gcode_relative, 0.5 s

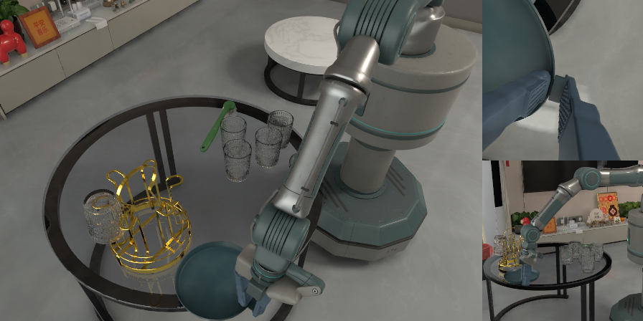R 623 444 40, 14 4 -99, -57 82 -5, 17. Camera 770 727 789, -25 -66 -71, -94 34 1

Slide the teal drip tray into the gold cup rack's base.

G91 G1 X14.7 Y-22.5 Z-2.8 A0.1 B0.3 C-1.7 S0.0
